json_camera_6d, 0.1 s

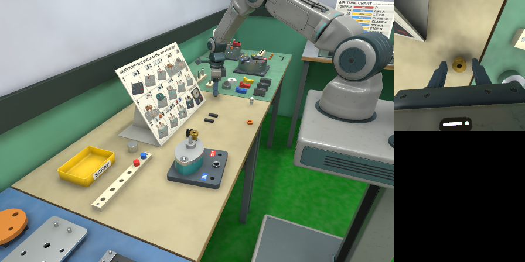R 92 -198 1314, 0 85 52, 7 -52 85, 47. Base. Camera 550, 0 -85 -52
{"arm": {"position": [0.092, -0.198, 1.314], "rotation": [-0.998, -0.030, 0.058, 0.066, -0.522, 0.850], "gripper": 0.047}, "base": [0.000, 0.000, 0.000]}

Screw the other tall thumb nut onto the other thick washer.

{"arm": {"position": [0.092, -0.198, 1.314], "rotation": [-0.998, -0.031, 0.059, 0.067, -0.522, 0.850], "gripper": 0.033}, "base": [0.000, 0.000, 0.000]}
